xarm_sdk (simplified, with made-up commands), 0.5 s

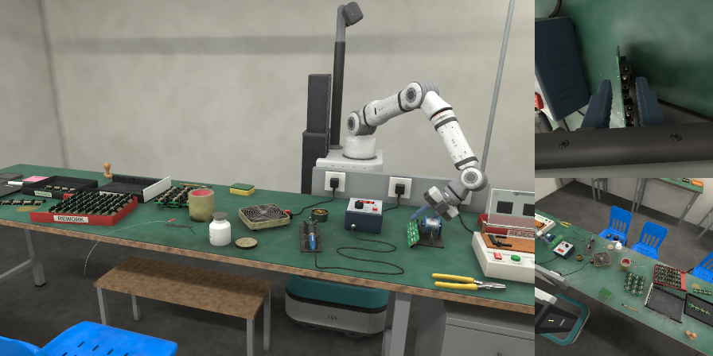R 289 -524 38, -67 2 -74, 74 -2 -67, 24. Base. Camera 120 -1837 569, -26 92 -30, 96 27 0
arm.set_servo_cartesian([288.6, -524.1, 37.7, -137.6, 0.2, 88.3])
arm.set_gripper_position(188)
base.move(0.0, 0.0, 0.0)

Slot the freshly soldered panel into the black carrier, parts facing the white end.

arm.set_servo_cartesian([288.7, -524.0, 37.4, -137.6, 0.2, 88.3])
arm.set_gripper_position(13)
